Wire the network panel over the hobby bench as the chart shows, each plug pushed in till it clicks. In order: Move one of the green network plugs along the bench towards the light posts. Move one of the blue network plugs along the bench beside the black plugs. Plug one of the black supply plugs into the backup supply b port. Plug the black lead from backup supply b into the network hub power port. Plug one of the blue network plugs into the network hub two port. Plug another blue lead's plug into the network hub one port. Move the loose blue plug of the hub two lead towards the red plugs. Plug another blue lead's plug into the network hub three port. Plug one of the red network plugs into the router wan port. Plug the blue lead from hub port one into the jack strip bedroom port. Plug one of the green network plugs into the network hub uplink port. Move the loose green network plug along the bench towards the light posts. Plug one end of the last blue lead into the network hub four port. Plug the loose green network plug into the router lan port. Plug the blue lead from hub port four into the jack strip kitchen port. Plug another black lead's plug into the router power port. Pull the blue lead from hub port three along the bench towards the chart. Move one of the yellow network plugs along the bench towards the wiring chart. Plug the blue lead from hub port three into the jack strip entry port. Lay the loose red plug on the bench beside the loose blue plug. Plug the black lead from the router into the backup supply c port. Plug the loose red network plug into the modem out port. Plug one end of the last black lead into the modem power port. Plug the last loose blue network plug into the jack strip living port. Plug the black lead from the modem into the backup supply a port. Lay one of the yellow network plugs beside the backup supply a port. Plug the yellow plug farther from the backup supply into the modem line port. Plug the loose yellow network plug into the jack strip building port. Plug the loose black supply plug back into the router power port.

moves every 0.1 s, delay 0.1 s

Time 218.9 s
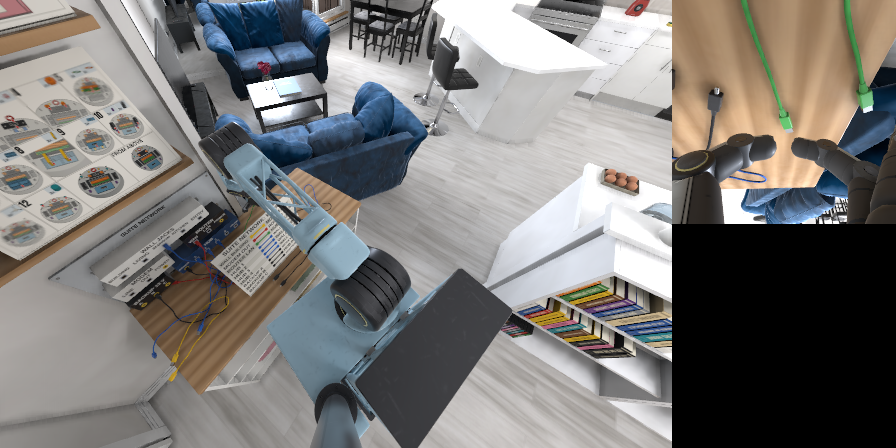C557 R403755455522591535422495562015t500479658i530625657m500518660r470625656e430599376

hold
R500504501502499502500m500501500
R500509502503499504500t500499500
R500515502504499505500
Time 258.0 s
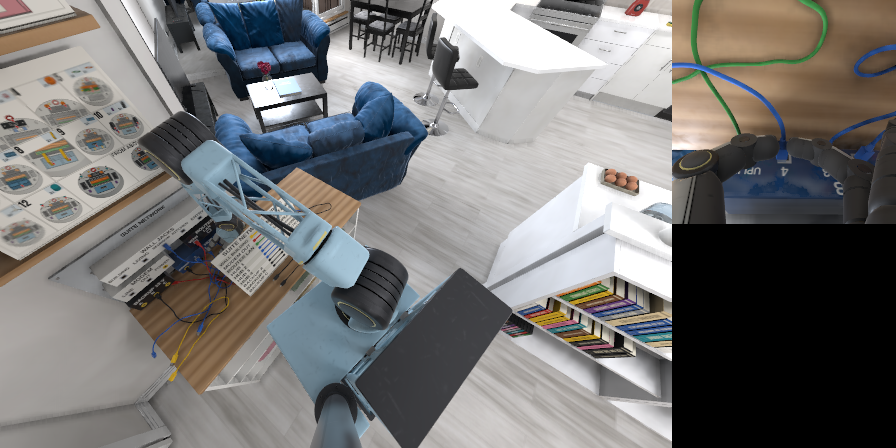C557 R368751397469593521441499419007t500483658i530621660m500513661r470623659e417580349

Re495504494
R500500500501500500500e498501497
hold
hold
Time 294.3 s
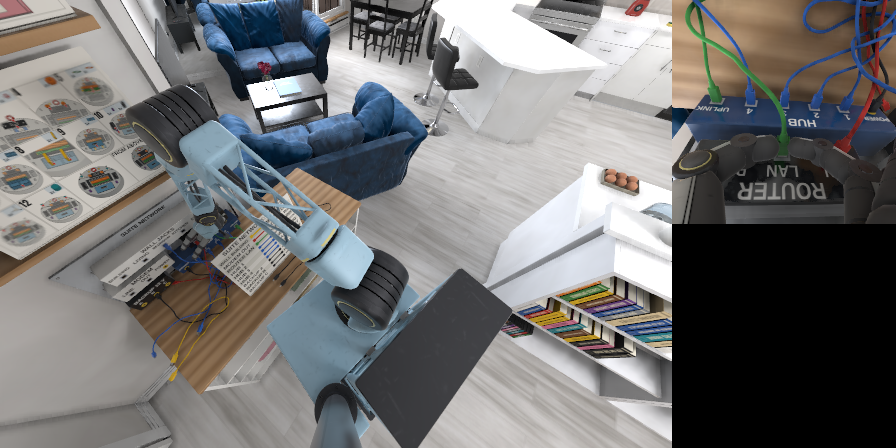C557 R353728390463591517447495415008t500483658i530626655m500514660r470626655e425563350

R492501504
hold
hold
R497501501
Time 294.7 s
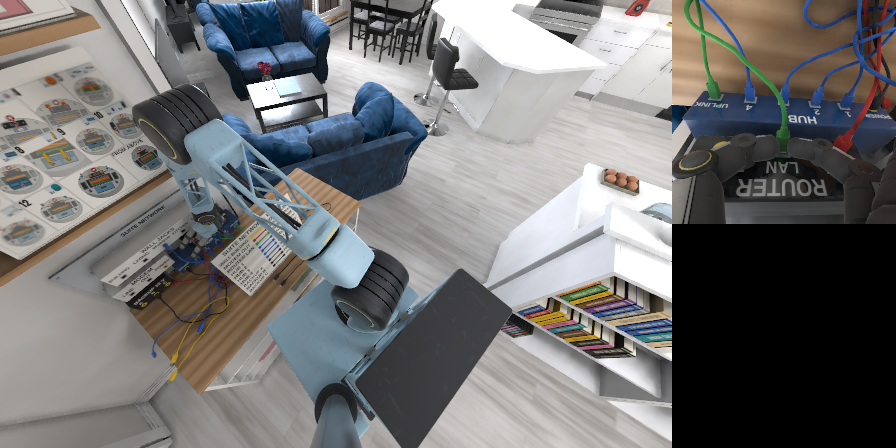C557 R352728391463591517447495415008t500483658i530626655m500514660r470626655e427564353

hold
hold
R495502502
R494502503
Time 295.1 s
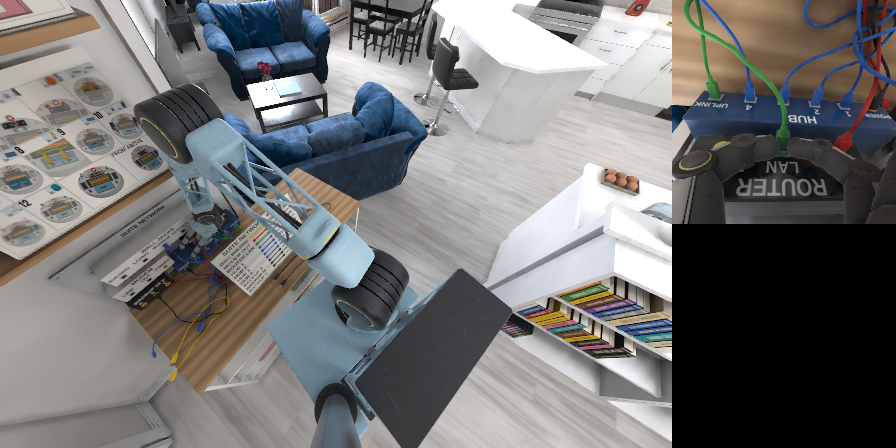C557 R351728391463591517447495415008t500482658i530626655m500514660r470626655e427564354

R493502504
R493503504
Rr500498503
Rr500495505
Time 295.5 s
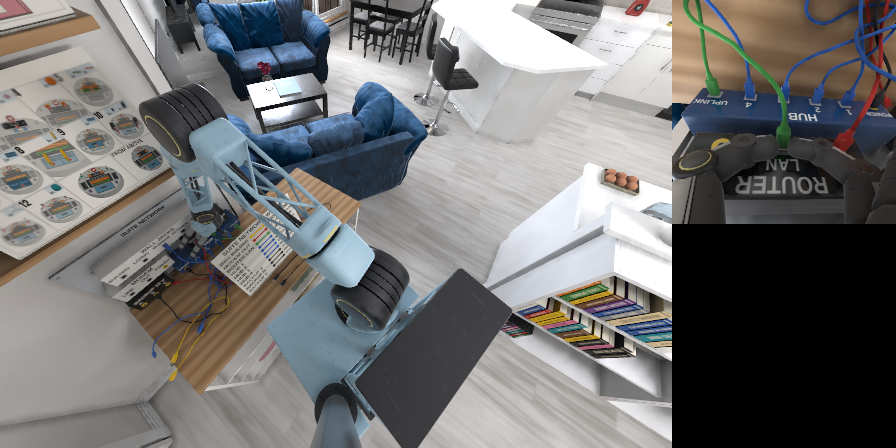C557 R350728392463591517448495415008t500482658i530626655m500514659r470627654e427565355

Rr500495505
hold
R496503502t500506497m500490495r500498502
R498501501500501500500t500502499m500496499r500499501
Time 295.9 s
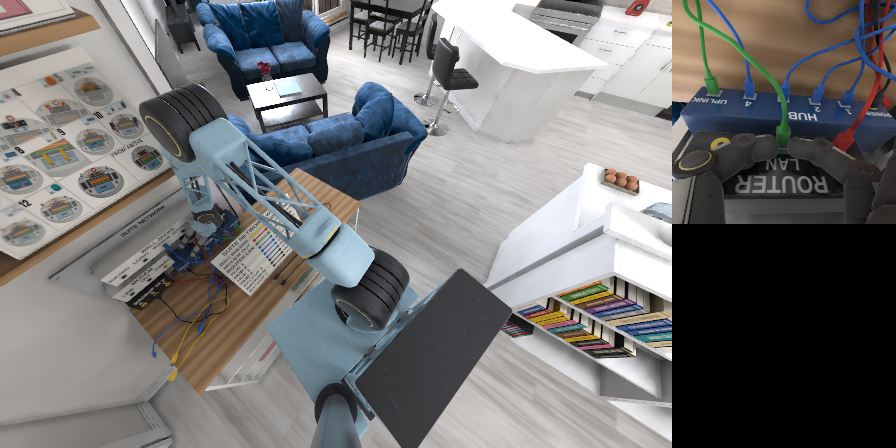C557 R350728392462591517448494414008t500482658i530626655m500513659r470627655e428565355

R501500500500500500500t500499500m500500501r500499500
R501500499m500501500
Rt500499500m500502500
Rt500498500r500499502
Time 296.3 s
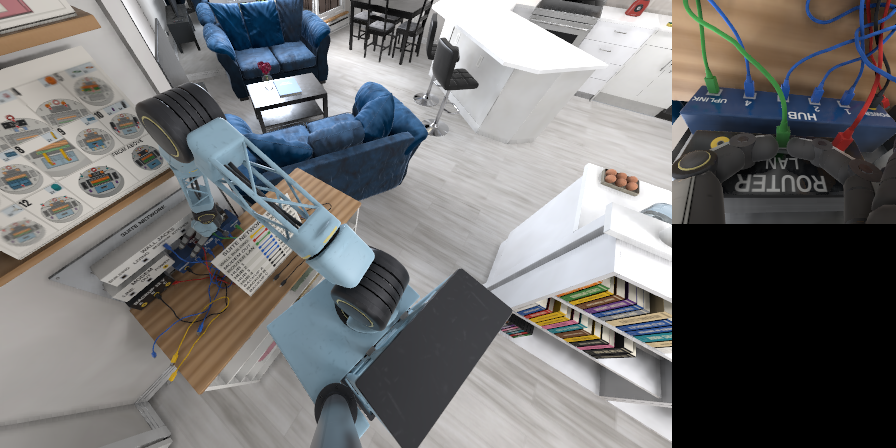C557 R351728392462591517449494414009t500481658i530626655m500514660r470625655e428564354

R502501499t500496500m500504500r500502499
R503501498t500496500i500499500m500505500r500500501
R504501497499500499500i500499501m500505500r500498502
R505502495499499498500
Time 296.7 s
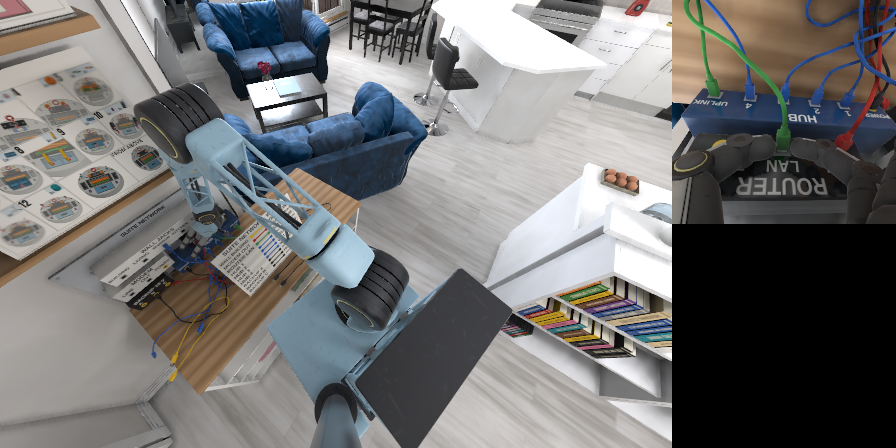C557 R352728391462591516449494414018t500478658i530625656m500519660r470626656e428564355

R506502496499499498500r500499501
R505502495i500499501
R504502495499500499500
hold
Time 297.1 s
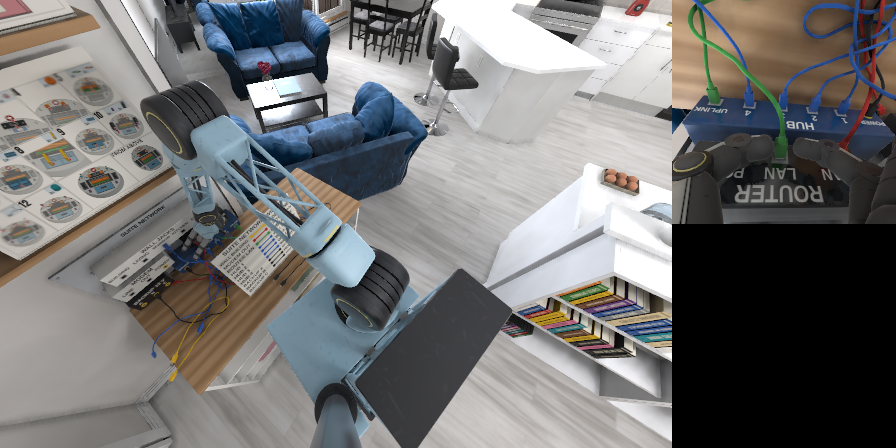C557 R354729389464592515449494414020t500477658i530625656m500520660r470625657e429564356

hold
R501500500
hold
hold
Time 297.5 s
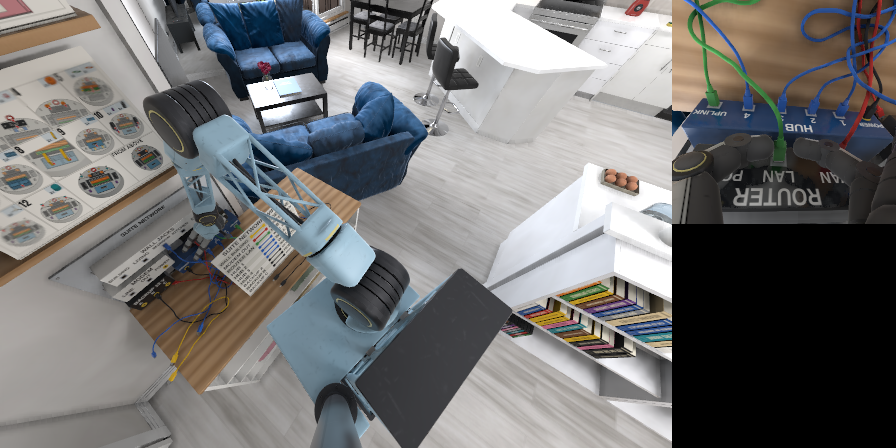C557 R355729389465592515449494414020t500477658i530625657m500520660r470625657e430564357

hold
hold
hold
R501500501
hold
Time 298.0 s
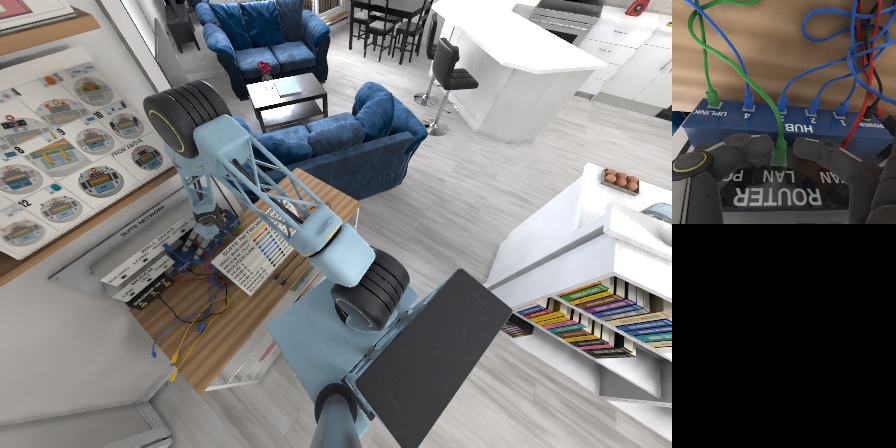C557 R355729389465592515449494414020t500477658i530625657m500520660r470625657e430564357

hold
hold
R499502500
R498503501500499499500
hold
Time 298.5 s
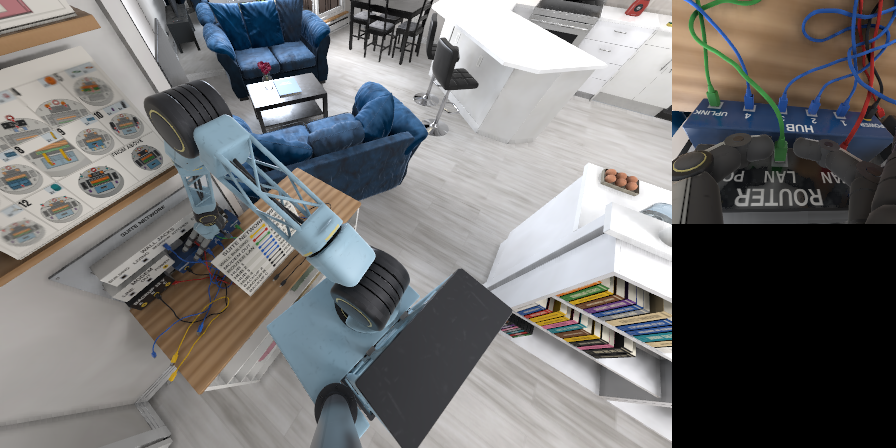C557 R354730389465592515449494414020t500477658i530625657m500520660r470625657e430565358

hold
hold
hold
R500501501499501501500t500502500m500498500
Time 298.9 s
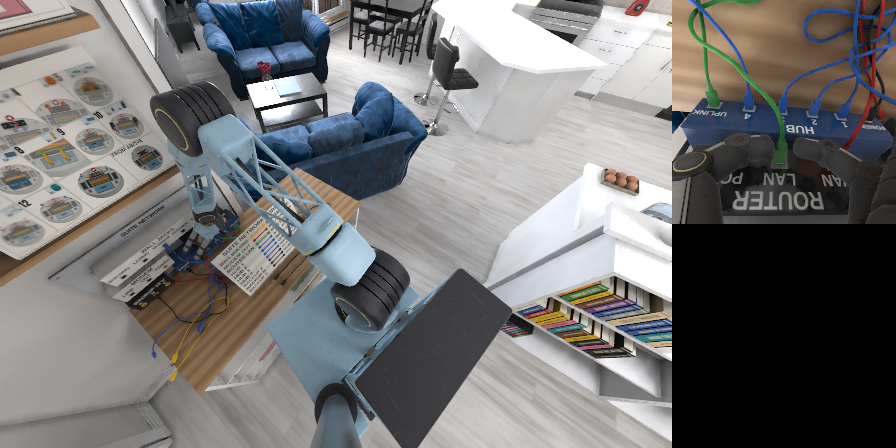C557 R354730389465593514450495414020t500477658i530625657m500520660r470625657e431565359

Rt500505500m500495500
Rt500505500
R500499500t500499500m500495500
Rt500498500m500495500
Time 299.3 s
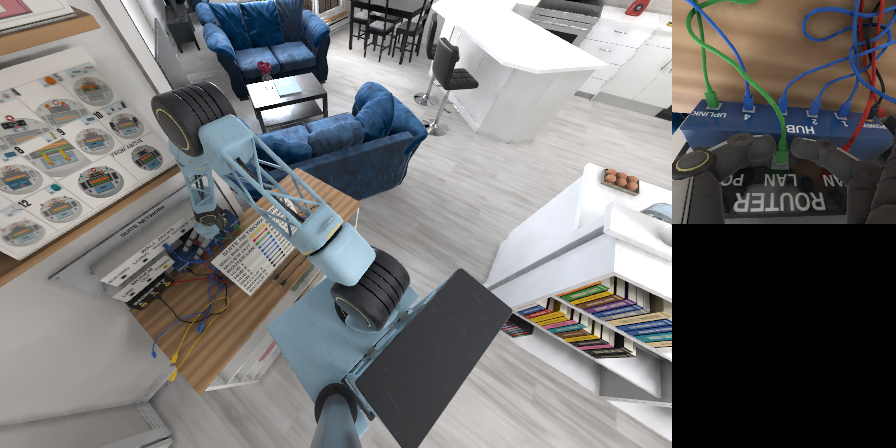C557 R354730389465593514449494414013t500480658i530625657m500516660r470625657e431565360

R500500500t500502499i500499501m500496498r500499501
R500500500t500509496i500494505m500490494r500496504
Rt500511494i500493506m500488492r500491508
Ri500493506m500488493r500491507
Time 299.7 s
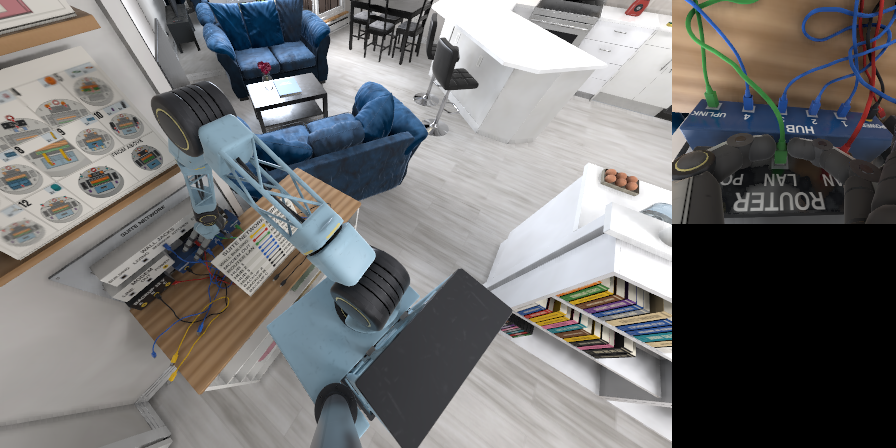C557 R354730389465593514449494414009t500481657i530622659m500513659r470623659e431565359

Rt500510495i500492506m500486492r500492506
Rt500510495i500492506m500485492r500492506
Rt500511495i500492506r500492505
Ri500492505m500484492r500492505
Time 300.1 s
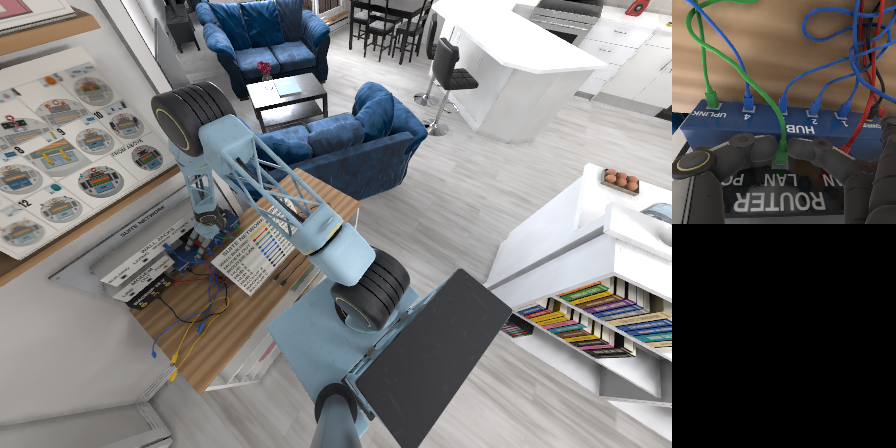C557 R354730389465593514449494414009t500481657i530613667m500513659r470612667e431565359

Rt500511494i500492505m500484491r500493504
Rt500511494i500494504m500483491r500492504
Rt500512494i500493504m500483490r500492504
Ri500508494r500509494
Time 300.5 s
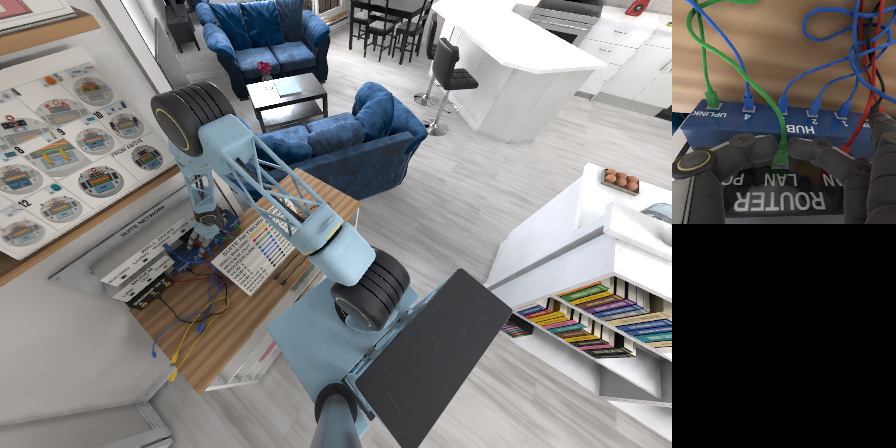C557 R354730389465593514449494414008t500482657i530604672m500513659r470602673e431565359

Ri500514491r500515490
Ri500515490m500482490r500515490
Ri500514489r500514490
Ri500510491
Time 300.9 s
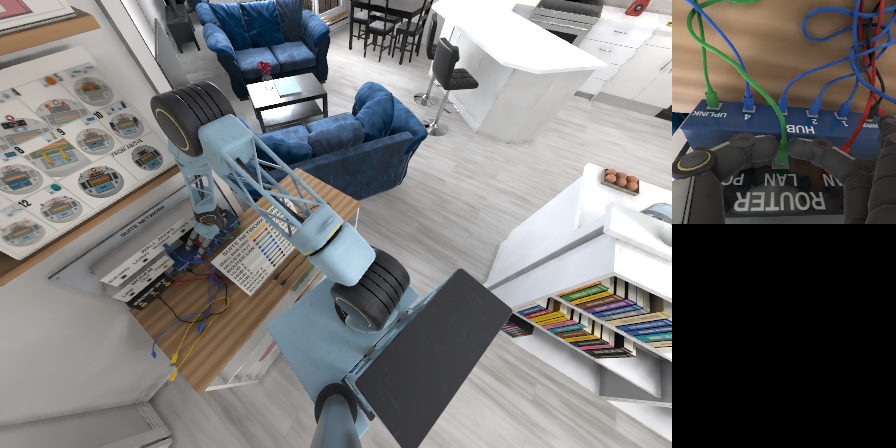C557 R354730389465593514449494414008t500482657i530616664m500513659r470615664e431565359

Ri500508493r500508493
Rr500505496
hold
hold
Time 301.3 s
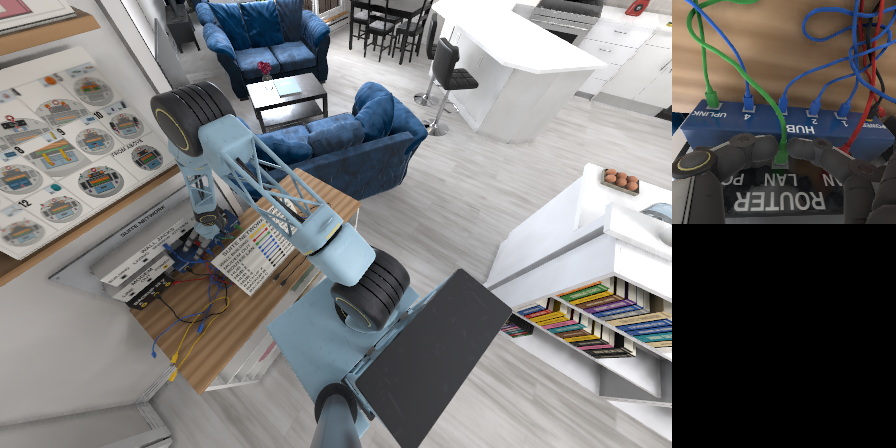C557 R354730389465593514449494414008t500482658i530626656m500513659r470626655e431565359

hold
R499497500
R497495500501500500500
R496496501
R495498502
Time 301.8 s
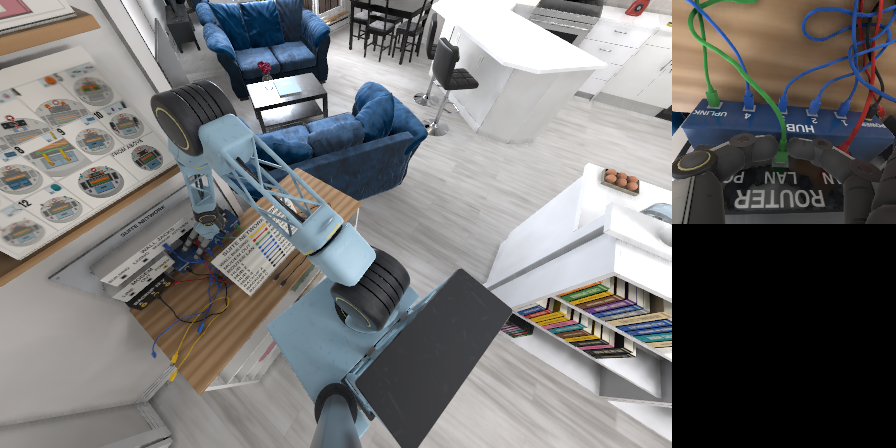C557 R354729389465592515449494414008t500482658i530626656m500513659r470626655e430564358

R494498503
R492498504
R491498504
R490498505
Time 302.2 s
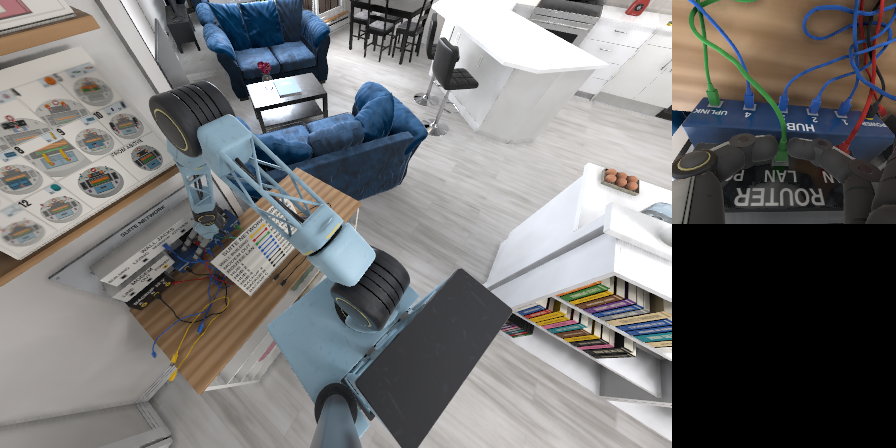C557 R353729390465592515449494414008t500482658i530626656m500513659r470626655e430565359

hold
hold
hold
R491499504
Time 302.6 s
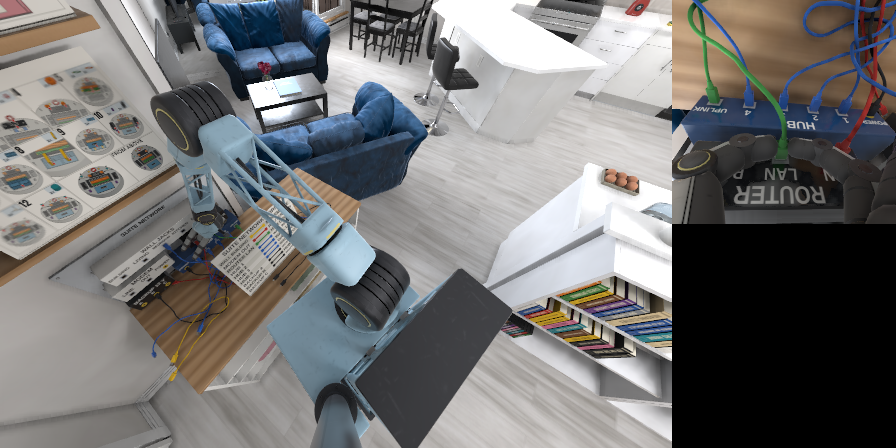C557 R353729390465592515449494414009t500482657i530626656m500513659r470626655e430565359

R490499505
R489499506
R490499505
R490499505
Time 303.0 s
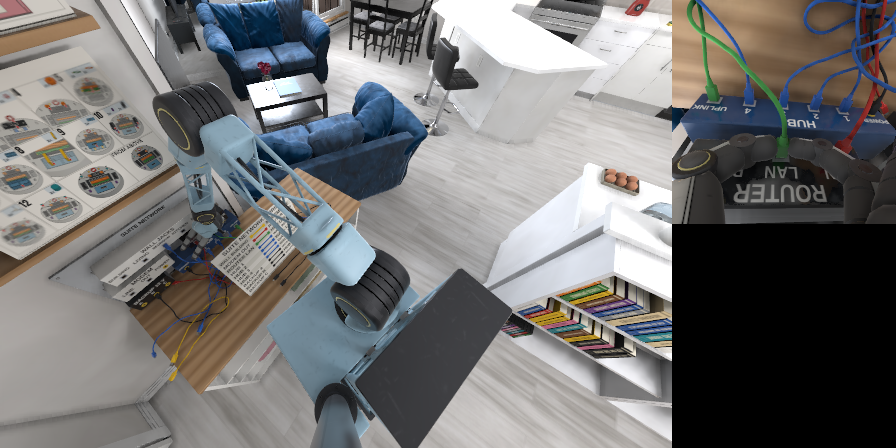C557 R352729391465592515449495414008t500482657i530626656m500513659r470626655e431566361

hold
hold
hold
R492500504
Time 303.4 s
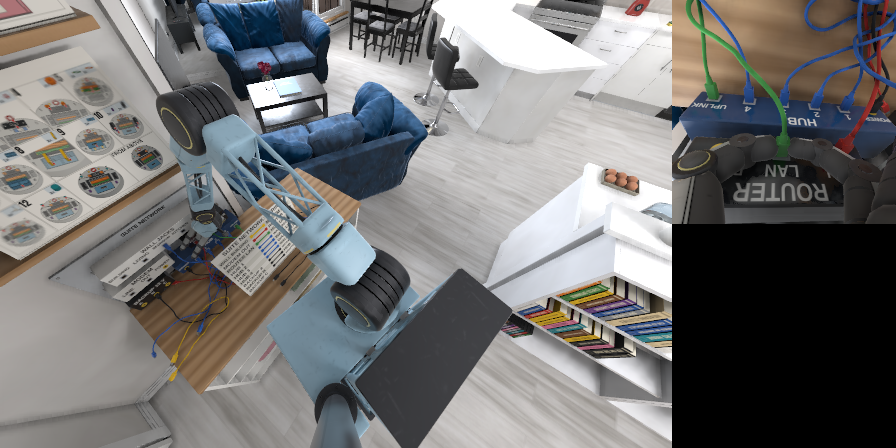C557 R351729391465592515449494414008t500482657i530626656m500513659r470626655e431566361

R491500505499499500500
R490499506
R489499506
R489500506
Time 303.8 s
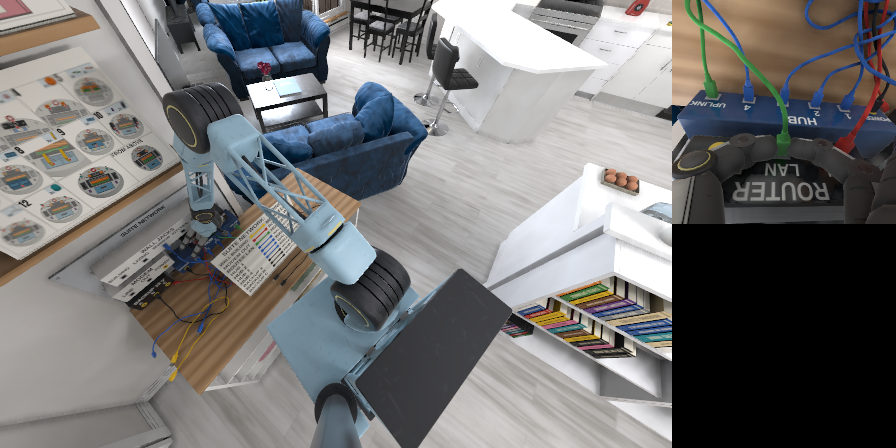C557 R350729392464592514450494414009t500482657i530626656m500514659r470626655e432567364

R488500507r500501499
Rr500502497
Rr500503497
Rr500501498
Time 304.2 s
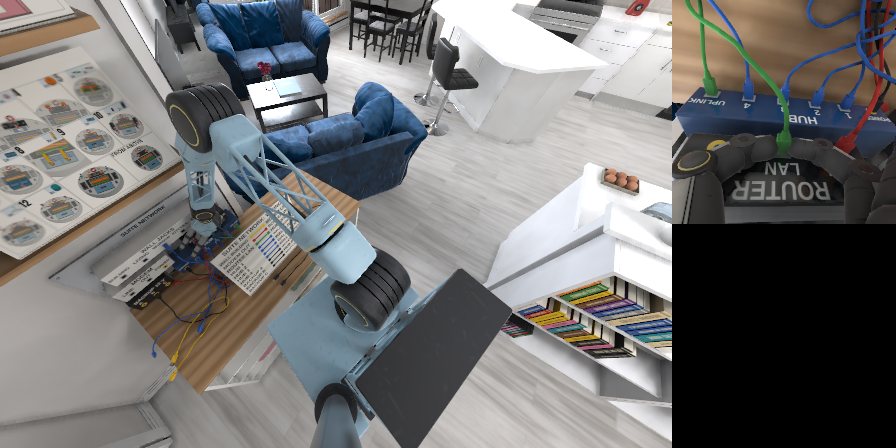C557 R350729393464592514451494413009t500482657i530626656m500514659r470627655e433568365

Rr500503497
hold
R491499504
R495500502499501500500
R500500500499500500500
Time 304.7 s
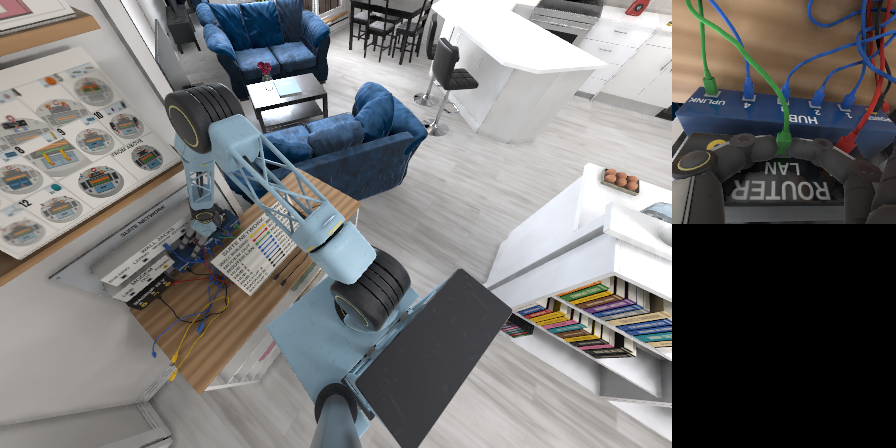C557 R350729392464592514451494413009t500482657i530626656m500514659r470628654e432567364

R501500499r500497503
R501501500r500495505
Rr500497504
Rr500497503
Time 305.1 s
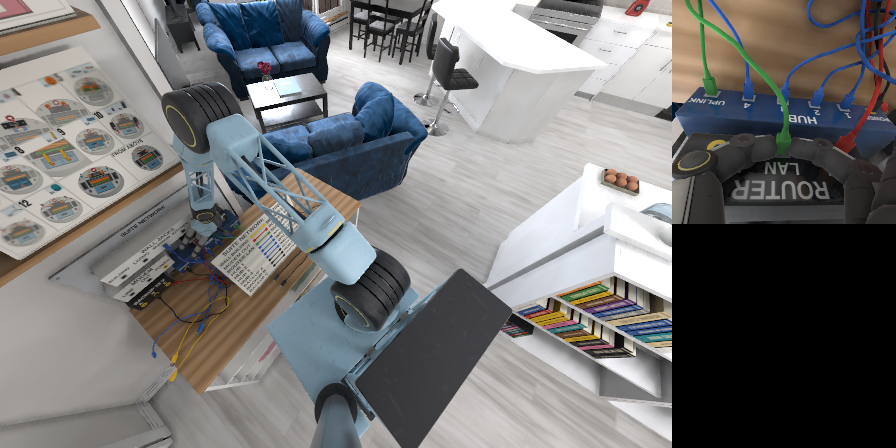C557 R350729392464592514451494413009t500482658i530626656m500514659r470627655e433567364

Rt500509495m500486492r500498502
R500501500t500503499m500495498r500498501
R501501500500501499500t500500499m500499500r500500499
R503497499t500499500m500501500r500499501
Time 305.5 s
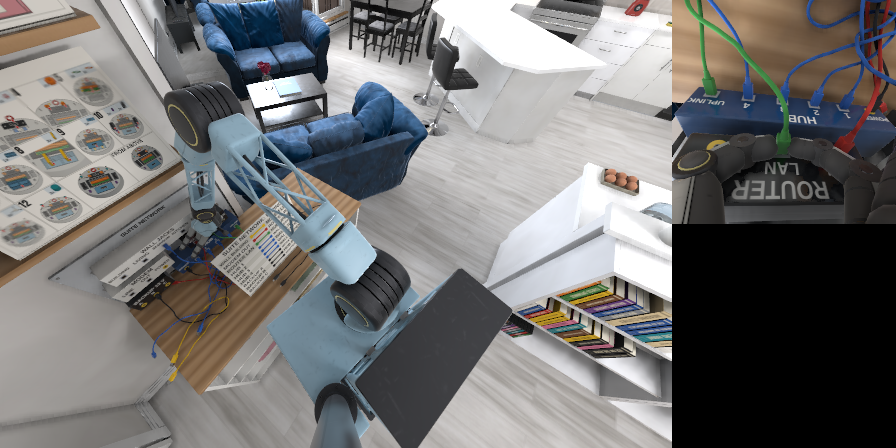C557 R350729392463592514451494413010t500481658i530626656m500514660r470626656e433567364

R506491498r500498502
R514479497500502500500t500500499m500501499
R523469497501502501500t500498499m500502499r500504496
R534466504t500499500i500499501m500503500r500503497
